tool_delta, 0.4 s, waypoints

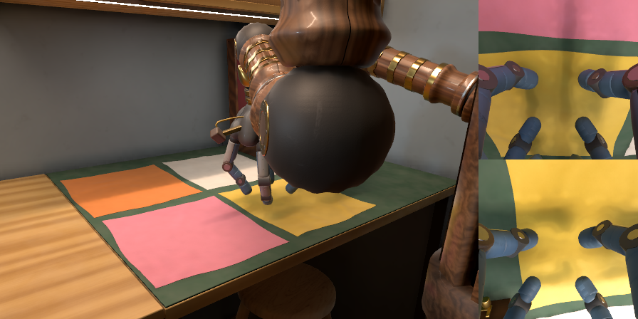R 195 271 845, -14 98 -10, -98 -13 13, 70, tips 0 -45 179, 45 0 179, 0 44 179, -45 0 179. L 69 274 751, 13 99 11, -98 12 13, 70, tips 0 44 179, 44 0 179, 0 -45 179, -44 0 179. Base. Camera 324, 1 28 96, 100 -3 0

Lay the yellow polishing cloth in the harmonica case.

R498495528500500500501t500501500i500500500m500500500r501500500 L504500527t500500500i500500500m500500500r500500500 B500500500
